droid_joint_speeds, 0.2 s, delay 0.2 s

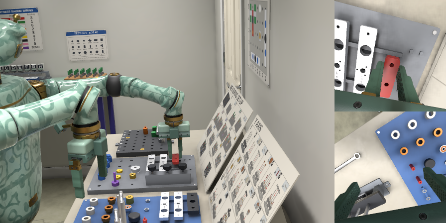R joints 124 53 -100 114 144 -114 107, 448 -239 167, -1 0 -100, 17 99 0, 110. L joints 100 40 -95 78 123 -102 -14, 588 267 35, 0 0 -100, 99 12 0, 23. Torso joints 271. Base. Camera 785 -1147 599, -15 95 -27, 99 14 -6

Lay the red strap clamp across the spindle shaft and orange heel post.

[0.00, 0.00, 0.00, 0.00, 0.00, 0.00, 0.00, 0.00, 0.15, 0.48, -0.07, 0.31, 0.13, -0.07, 0.50, 1.00, 0.000, 0.000, 0.000, 0.00]
